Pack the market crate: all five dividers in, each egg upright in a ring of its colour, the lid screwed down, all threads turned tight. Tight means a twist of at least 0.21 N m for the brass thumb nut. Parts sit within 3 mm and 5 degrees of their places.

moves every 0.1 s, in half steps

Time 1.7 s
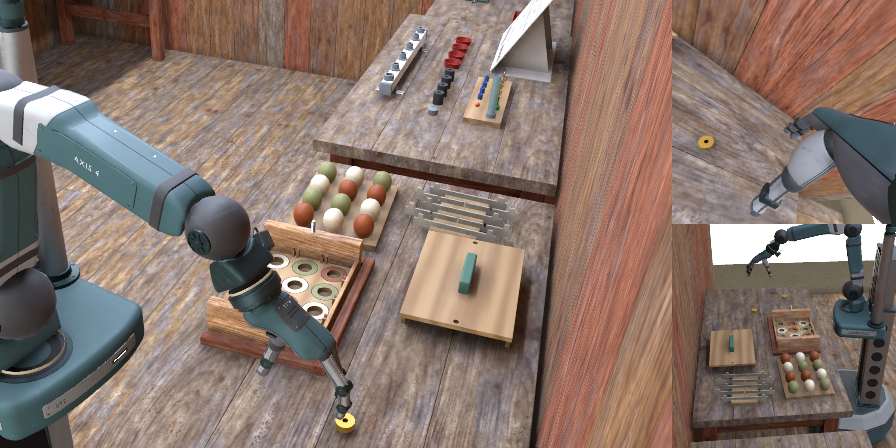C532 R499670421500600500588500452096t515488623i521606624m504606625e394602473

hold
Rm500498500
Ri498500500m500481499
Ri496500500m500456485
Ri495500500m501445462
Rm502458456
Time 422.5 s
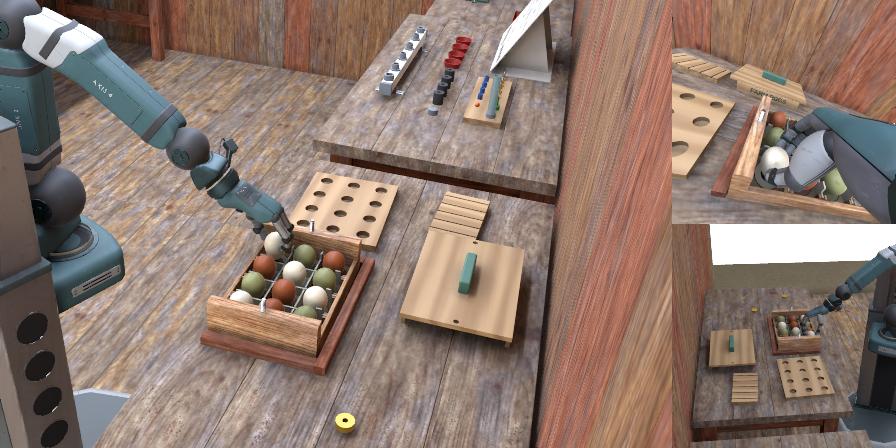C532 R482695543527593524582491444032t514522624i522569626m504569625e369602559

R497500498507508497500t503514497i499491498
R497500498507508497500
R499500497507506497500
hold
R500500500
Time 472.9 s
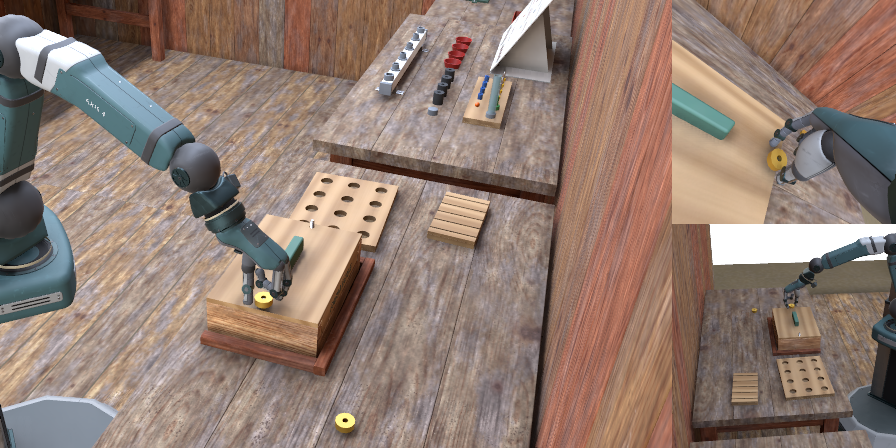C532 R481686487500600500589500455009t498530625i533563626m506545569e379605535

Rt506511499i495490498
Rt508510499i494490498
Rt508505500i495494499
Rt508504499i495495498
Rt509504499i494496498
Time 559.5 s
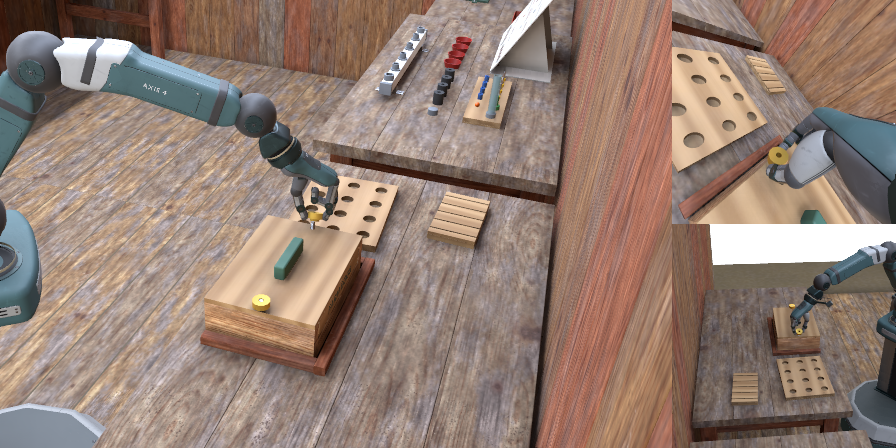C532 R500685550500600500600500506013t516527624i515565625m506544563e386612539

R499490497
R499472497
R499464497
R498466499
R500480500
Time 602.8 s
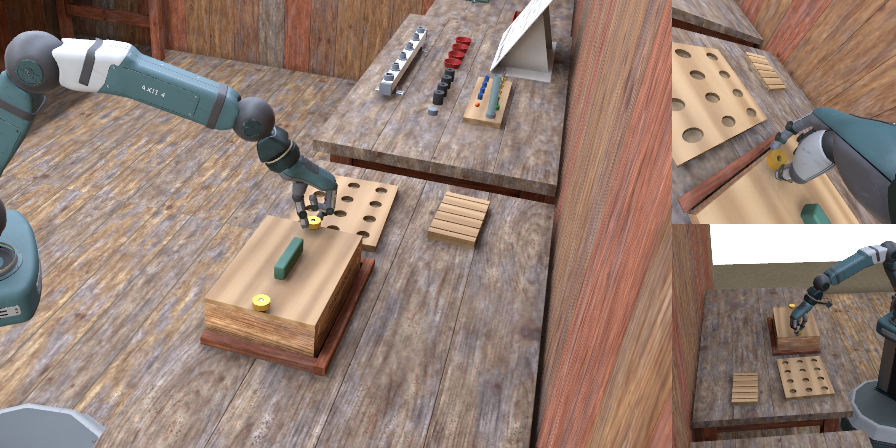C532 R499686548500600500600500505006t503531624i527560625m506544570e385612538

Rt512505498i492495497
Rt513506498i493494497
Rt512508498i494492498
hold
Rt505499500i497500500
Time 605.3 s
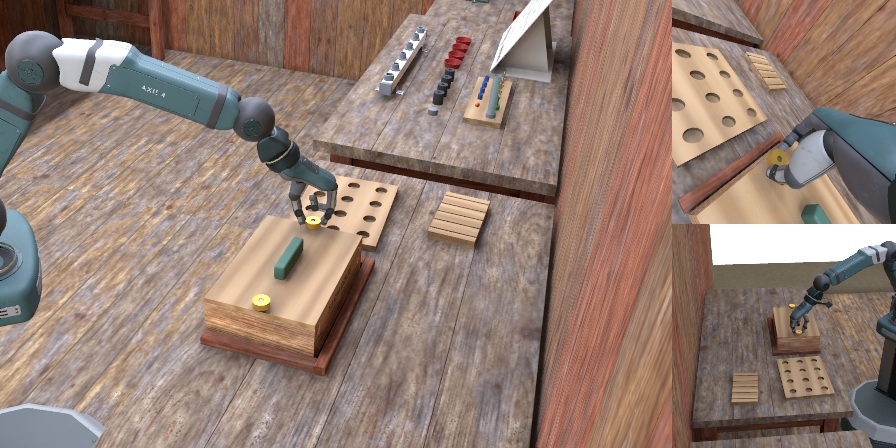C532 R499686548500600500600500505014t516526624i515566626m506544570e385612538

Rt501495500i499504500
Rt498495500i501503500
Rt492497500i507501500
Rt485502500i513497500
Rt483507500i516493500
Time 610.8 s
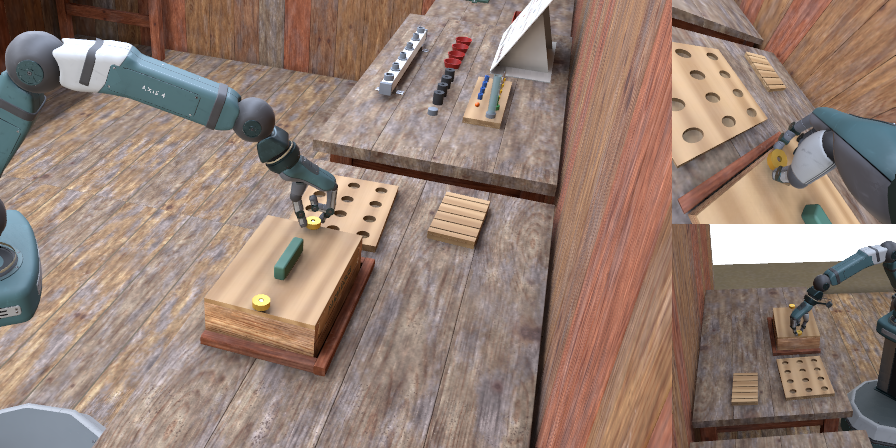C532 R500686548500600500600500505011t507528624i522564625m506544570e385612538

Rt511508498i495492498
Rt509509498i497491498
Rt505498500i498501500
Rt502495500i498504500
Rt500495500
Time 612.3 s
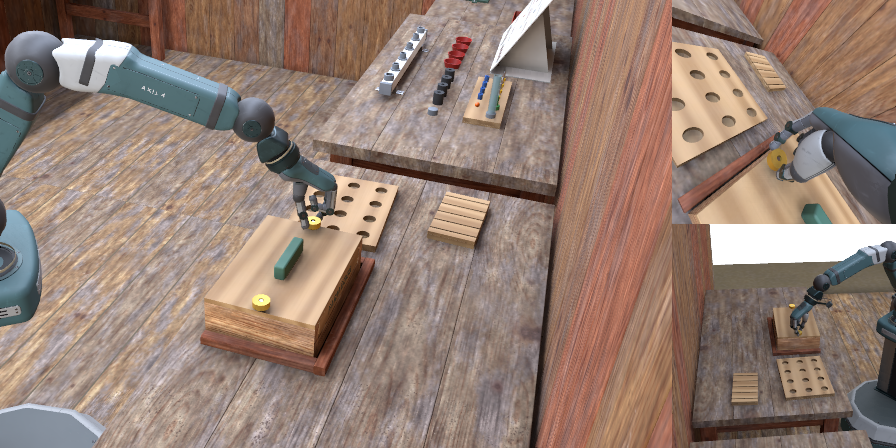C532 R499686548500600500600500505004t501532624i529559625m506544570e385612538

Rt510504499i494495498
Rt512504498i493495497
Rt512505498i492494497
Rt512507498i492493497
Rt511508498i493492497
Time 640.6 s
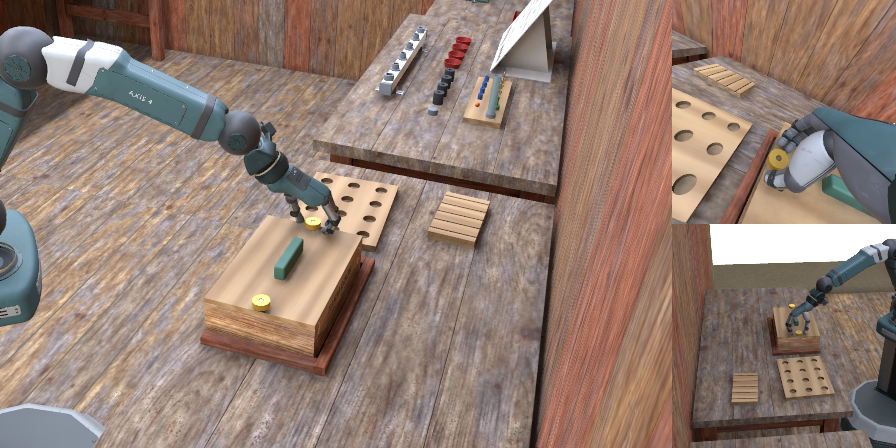C532 R499687547512595529593500464040t515519624i521574626m504574625e382610537

hold
hold
hold
R502500501496494499500t500501500i500498499
R502500501490486501500t501506499i500495499m500499500
R501500503483480501500t501512498i500492498m500497499
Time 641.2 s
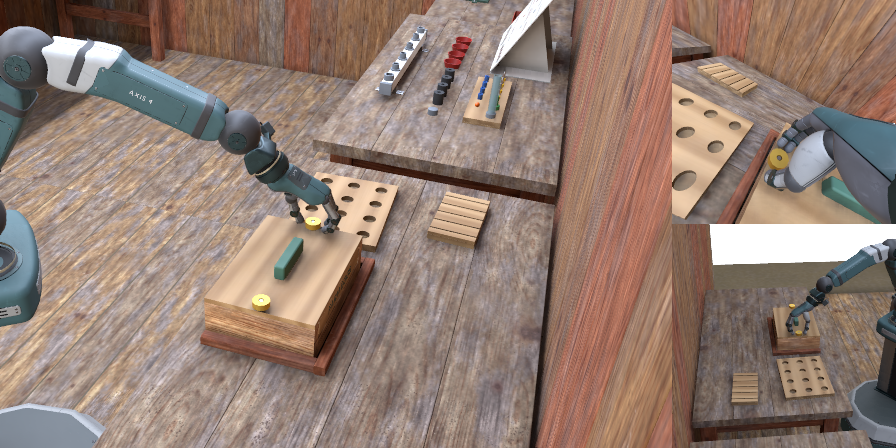C532 R499687548510596526595498468037t515521624i521572625m504574625e382610537

R499500504478474500500t501500500i500501500m500501500
R501498506477472502500t500496501i500503501m500500501
R501498506477472502500t499494501m500500501
R501500506477470499500
R499500504477470499500t500499500
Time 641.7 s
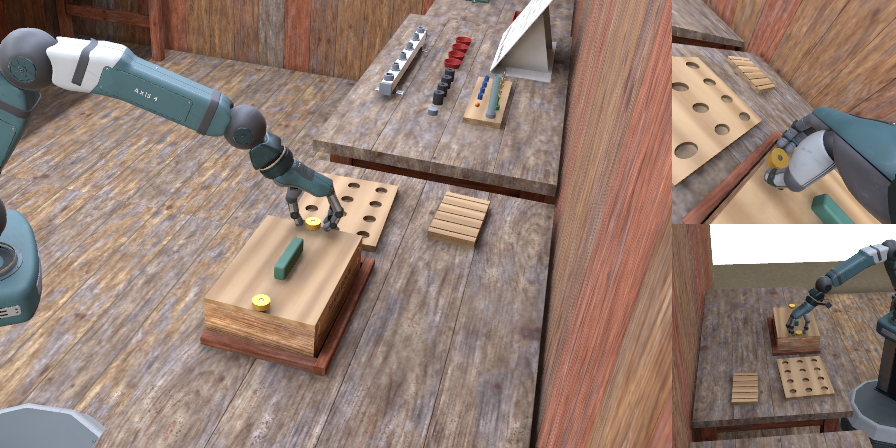C532 R499687548506600508600495494037t515521624i521573626m504573625e383611538

R499500504478470500500
R499500504477472502500
R499500504478472500500
R499500504478470500500
R499500504478472500500
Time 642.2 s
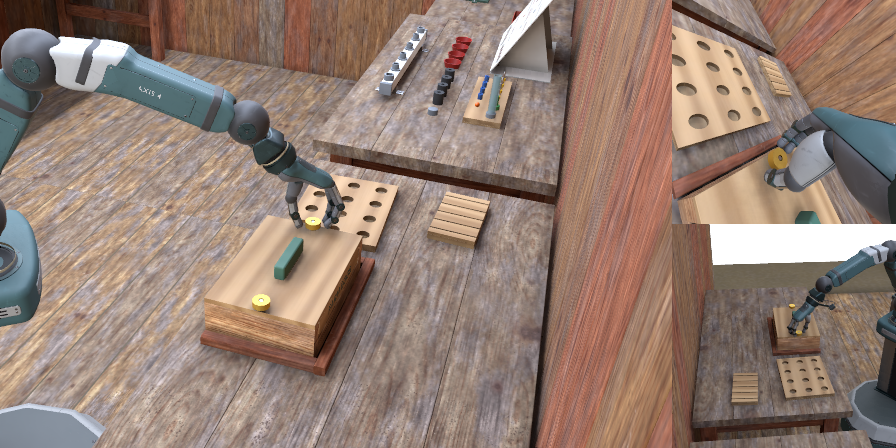C532 R499687548506599488597497522037t515520624i521573626m504573625e384611539

R499500504481476499500
R499500504486482500500
R501500503493488500500
hold
R500500500498498499500
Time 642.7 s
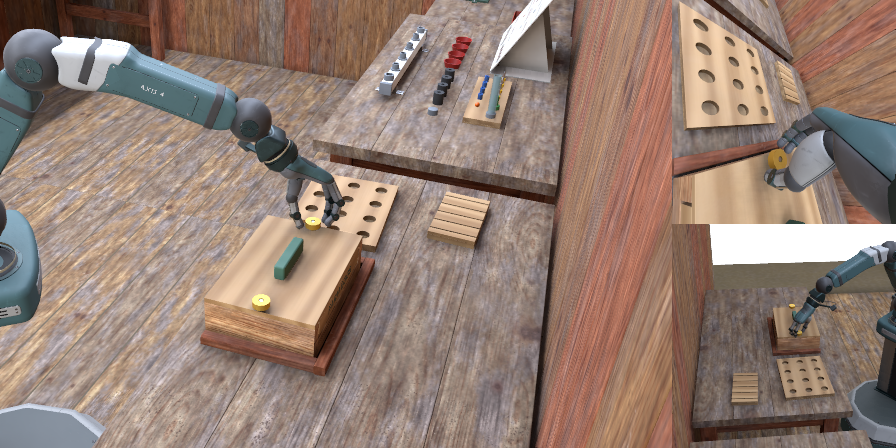C532 R499687549509597479593500536037t515520624i521573626m504573625e384612539

hold
hold
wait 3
R498500499501500503500
R497500501t500505500i500494500m500495500
hold
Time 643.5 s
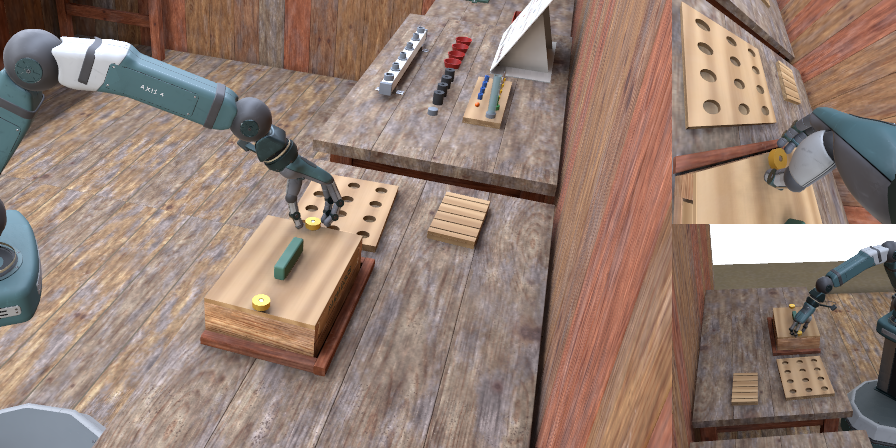C532 R499687549508597478593501537035t515521624i521572626m504572625e384612539

Ri500494500m500495500
Rt500504500i500494500m500495500
Rt500504500i500494500m500495500
Ri500499500m500495500
Rt500503499i500496499m500498499
Rt501513497i500490497m500496498
Rt502521494i499484495m500493497
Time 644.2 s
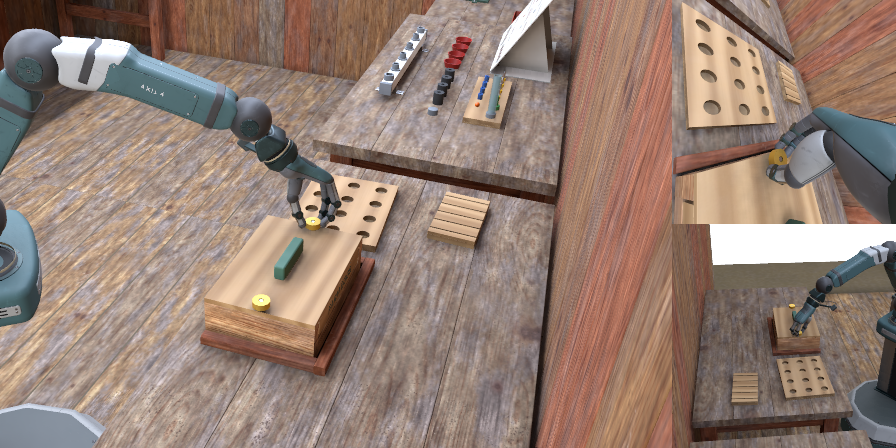C532 R499687549508597478593501537021t516528624i521564626m504564625e384612539

Rt501517495i499487496m500494498
Rt501517495i499486496m500493498
R501500498502502501500t501518495
R501500498504506501500i499486495
R501500498508512503500t501519494i499486495
R502498497512516503500t501522493i499485495m500493497
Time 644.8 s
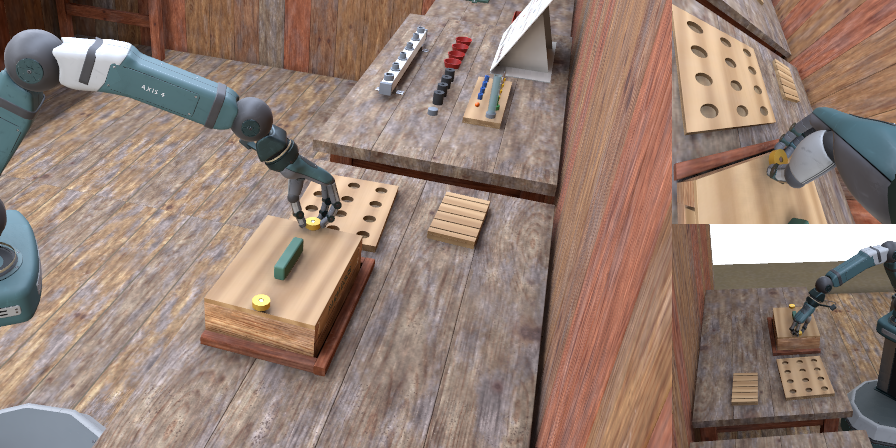C532 R499687549505598482595500531020t515528624i521563626m504564625e385612539

R501498496514520504500t502524492i499484494m501492497
R502498494517524504500i499483494
R502498494517526504500t504524492
R502498494518526502500m500491496
R502498494518528502500
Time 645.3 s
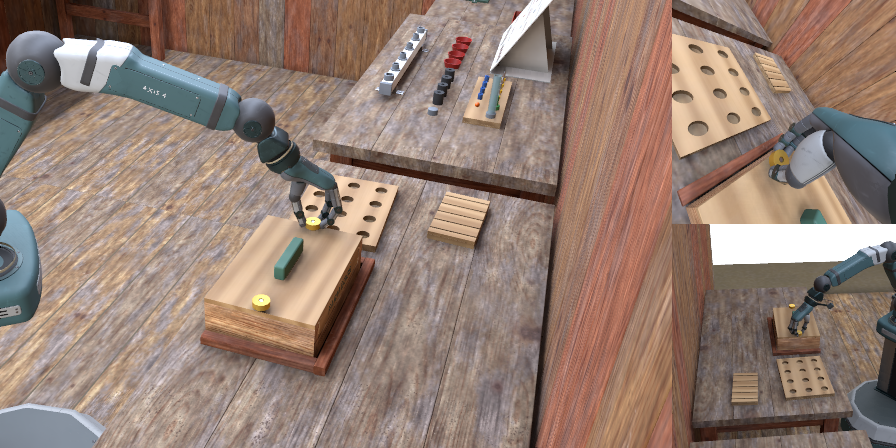C532 R499687549500600497599500510020t511528624i522561625m505565625e385612539

R501498491519528501500t507525491i498486494
R499498490519528501500
R499498490519528501500t510525492m500490497
R499498490520528499500
R499498490518526498500
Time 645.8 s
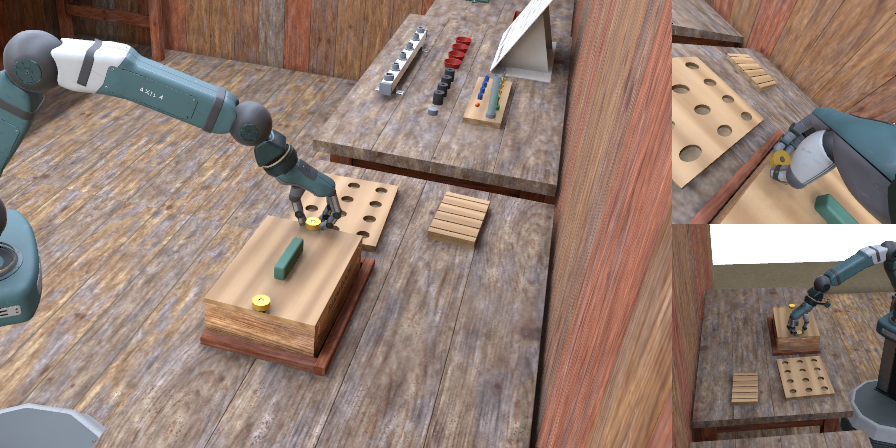C532 R499687549502599514599500486019t510529624i522561625m505566625e385612538

R498498489517524497500t512524492
R498500489514520497500
R499500490511516498500
R499500490508512498500
Rt513525491i498486495m500488496
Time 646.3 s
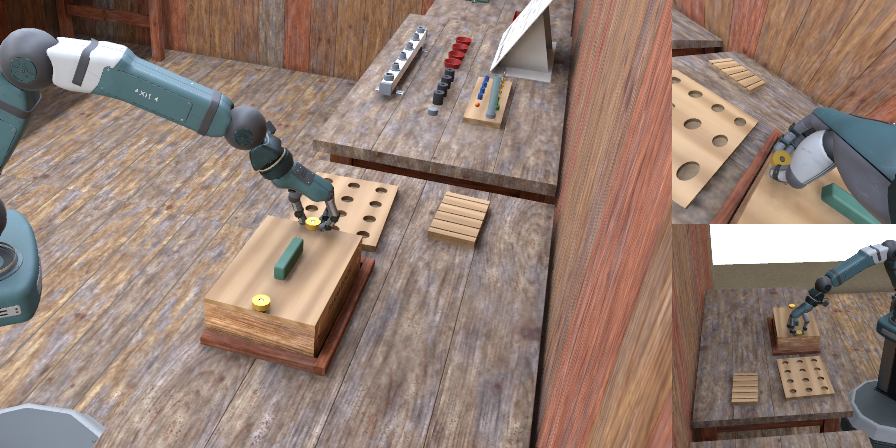C532 R500687549506597523596500474020t511528624i522561625m505566625e383611537

R498498492
hold
hold
R498500499500500500500t513525491
hold
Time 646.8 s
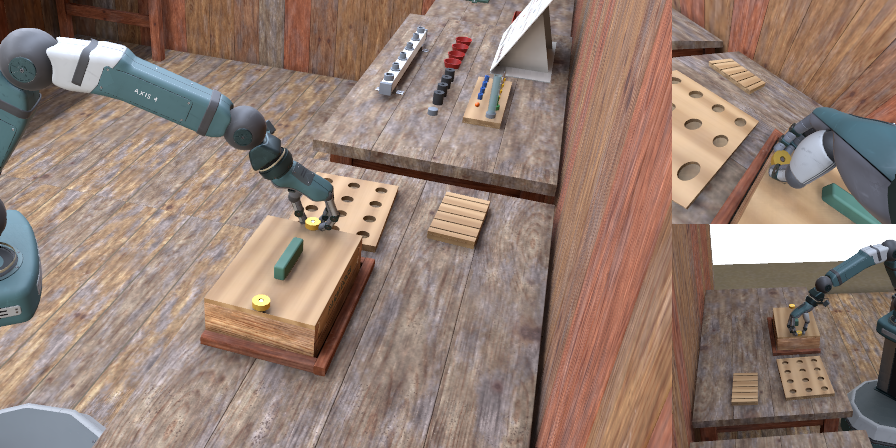C532 R499687549506597523597500474020t512529624i521561625m505567625e383611538

hold
hold
R500500500500500500500
hold
Rt514525491
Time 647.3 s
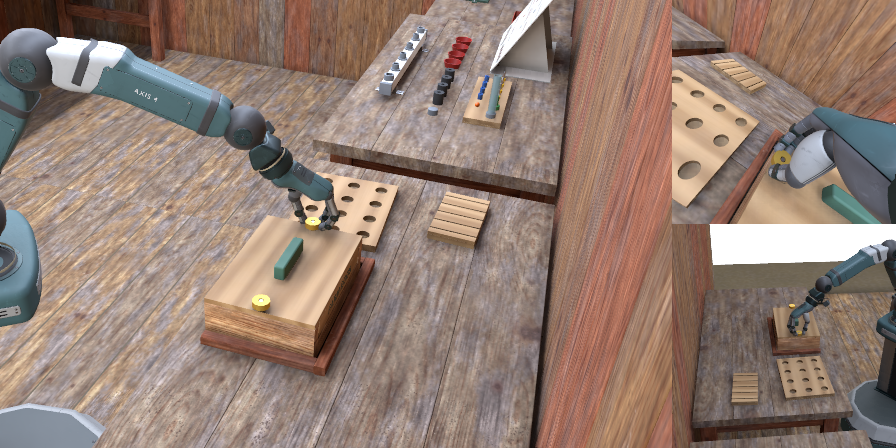C532 R500687549506597522597499475017t518531624i521560625m504566625e383611538

hold
Rt502517493m500488495
Rt492508497i500490496m500492498
Ri500489496
R496498495t494505499i500490496
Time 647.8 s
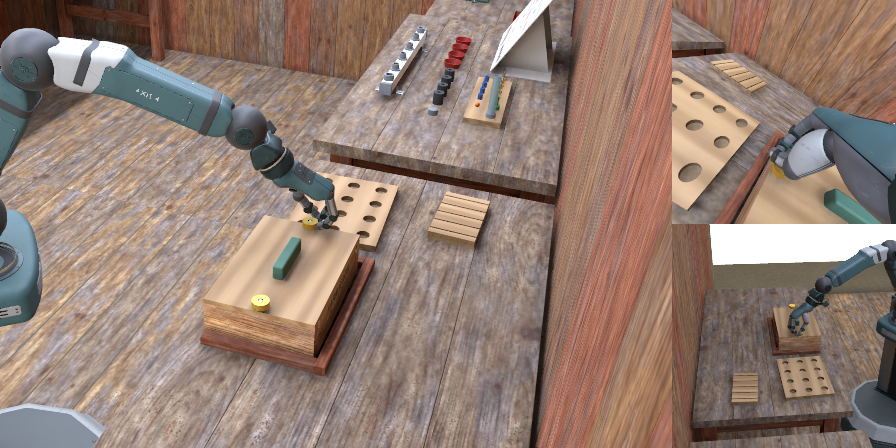C532 R500687550506597523597500475000t526547619i521554624m504560625e383611538

Rt493497501i500498499m500498499
Rt491483504i500511501m500507500
Rt490473505i500520502m500512500
Rt489470505i500519502m500514500
Rt488471504m500509500
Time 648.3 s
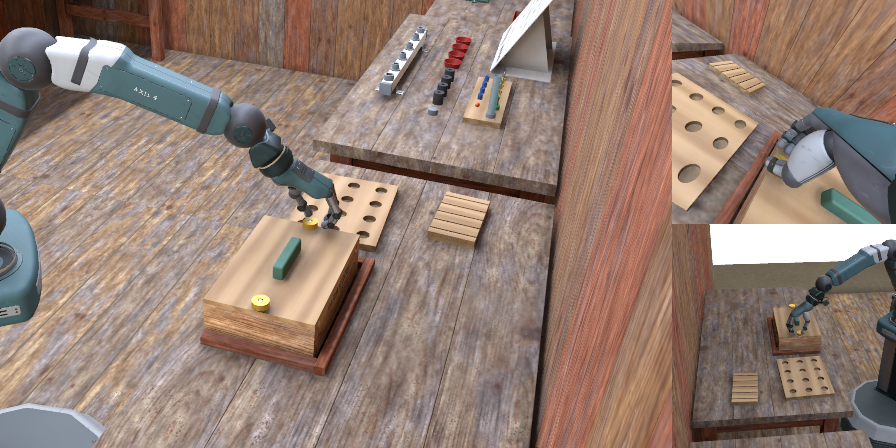C532 R499687549506597523597500474031t521527623i521573626m504573625e383611538

Rt486474502
Rt494491501i500501500
Rt501503501i500499500
R499498494506506499500t503508501
R498498489508512498500t503507500
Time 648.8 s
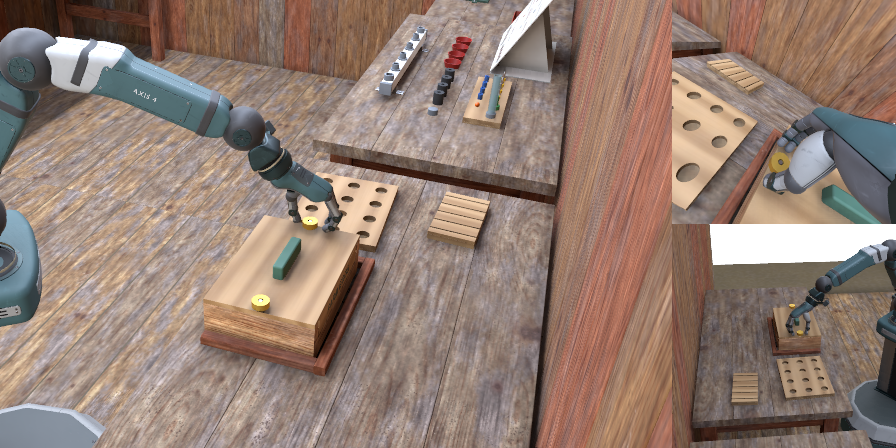C532 R499687548507597525596500471043t514516625i521574626m504575625e383611537

R498500492507510500500
R501500496
R501500498
hold
hold
R500480500
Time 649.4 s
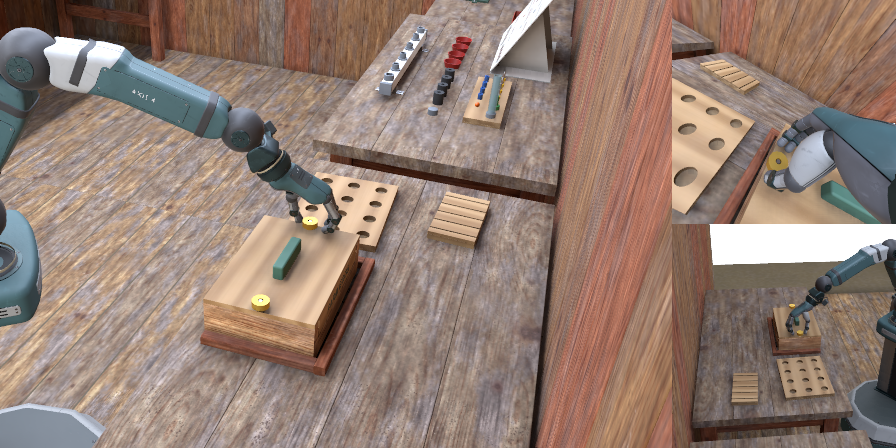C532 R499687548508596526595501468040t515519624i521574626m504575625e382611537

R500458500
R500436500
R497420501
R482410498
R462408496t500494500i500507499m500506500
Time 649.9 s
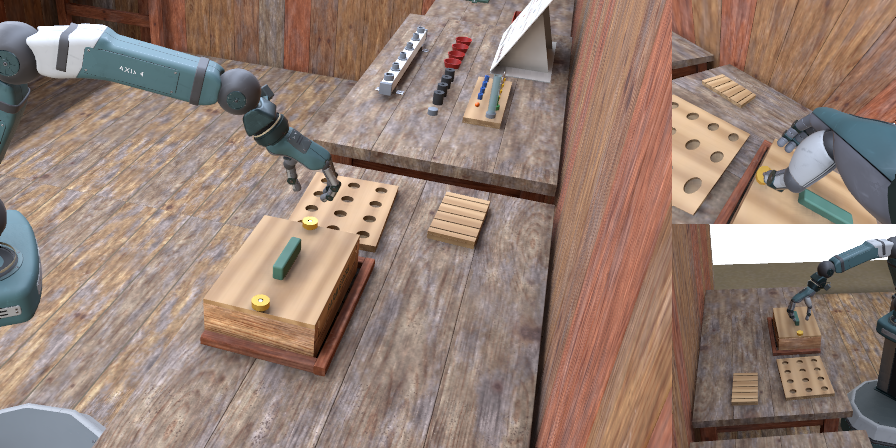C532 R497667547508596526595501468041t515519624i521574626m504575625e377608537

R434422495t500490500i500510499m500510500
R412440495i500509500
R408454494500500500500
R418462494
R438474495499500502500
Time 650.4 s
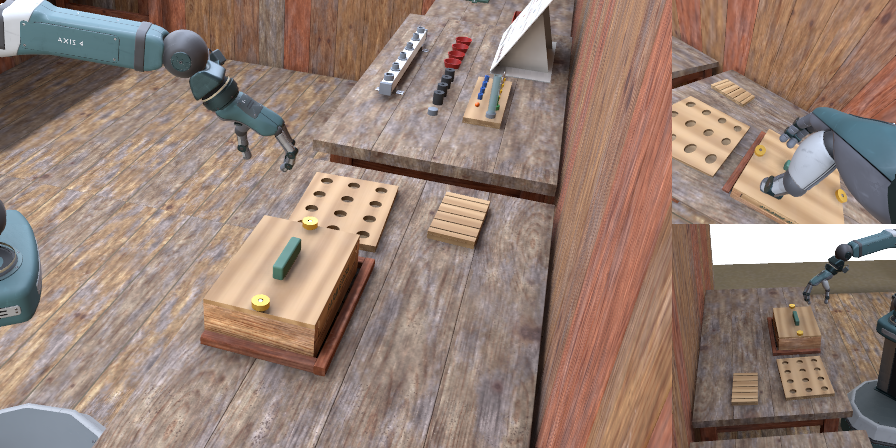C532 R476653546509596526595500468060t515509624i521584626m504584625e355602536

R461484498
R481492499
hold
hold
hold
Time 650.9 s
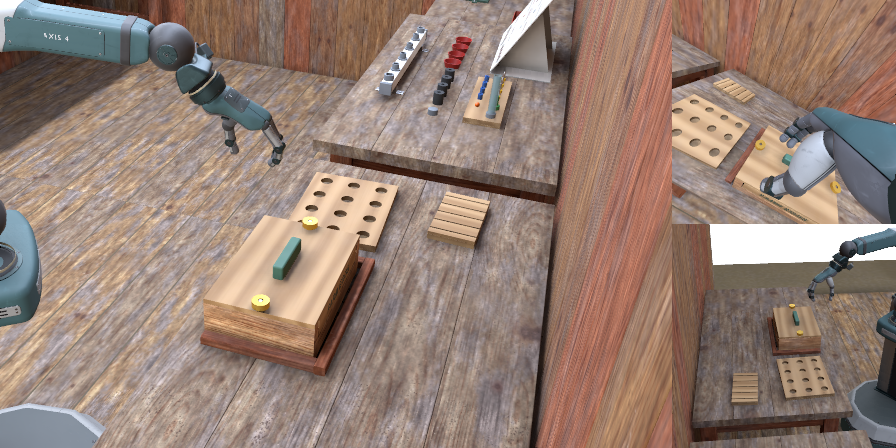C532 R472651546508596526595500468060t515509624i521584626m504585625e350602536

hold
hold
hold
hold
hold
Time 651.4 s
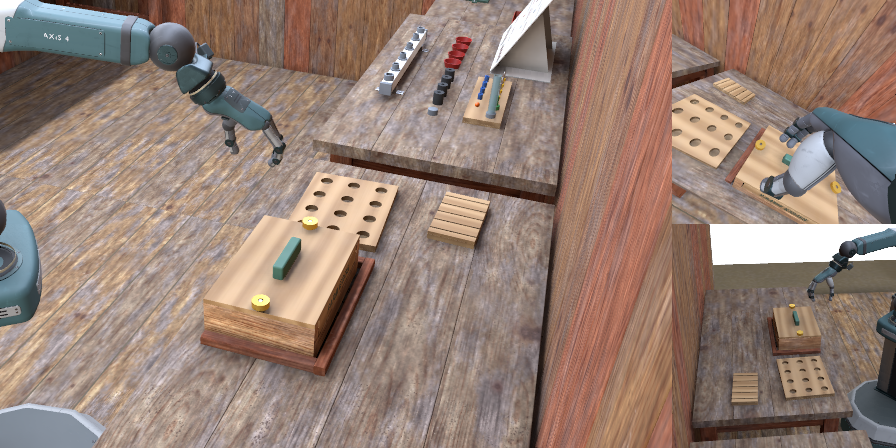C532 R472652546508596526595500468060t515509624i521584626m504585625e350602536

hold
hold
hold
hold
hold
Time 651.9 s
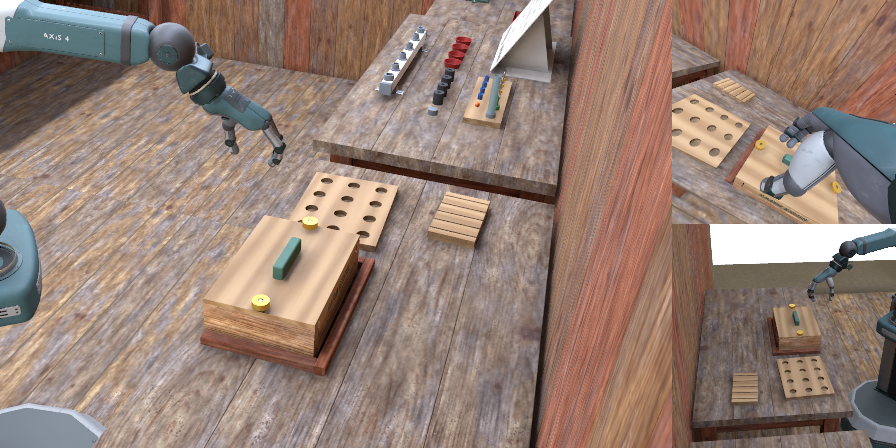C532 R472652546508596526595500468060t515509624i521584626m504585625e350602536

done
